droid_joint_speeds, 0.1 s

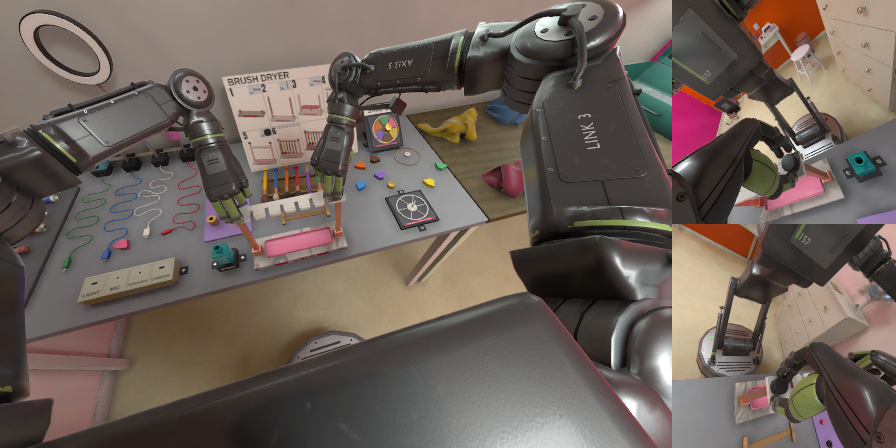R joints 109 28 -122 79 -32 82 70, 442 -124 226, 0 0 -100, -82 58 0, 27, tips 16 26 124, 23 68 125, 6 67 125, -10 43 56, -22 42 51. L joints 92 23 -94 73 125 -107 -120, 441 118 227, -1 -1 -100, 99 12 -1, 27, tips 15 -26 124, 25 -68 125, 6 -67 124, -10 -43 56, -22 -42 51. Torso joints 447. Base. Head -16 56. Camera 93 -20 624, 53 -15 -83, -27 -96 0

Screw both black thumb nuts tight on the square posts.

[-0.17, -0.49, 0.10, -0.34, -0.45, 0.81, -1.29, 0.64, -0.011, 0.006, -0.001, 0.000, 0.000, 0.000, 0.000, 0.000, 0.000, 0.000, -0.013, 0.042, 0.009, -0.022, 0.022, -0.06, 0.54, 0.00, 0.43, 0.22, 1.01, 1.37, 0.64, 0.000, 0.000, 0.000, 0.000, 0.000, 0.000, 0.000, 0.000, 0.000, 0.000, 0.013, 0.042, 0.005, 0.020, 0.049, 0.036, 0.000, 0.000, 0.00, 0.00, 0.00]
